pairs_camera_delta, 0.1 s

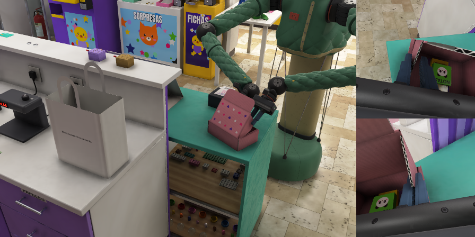R 218 -31 1757, -78 52 -35, -59 -41 70, 2. L 338 13 1626, -60 80 -7, -64 -42 65, 16. Base. Camera 996, 0 -85 -53

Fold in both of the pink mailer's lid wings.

R: position x=+0 y=+0 z=+0 rotation rx=+0.3 ry=+0.2 rz=-0.1 grip=-2 | L: position x=+1 y=-3 z=+0 rotation rx=+0.3 ry=+0.3 rz=-0.1 | base forward=+0 left=+0 turn_left=+0.0
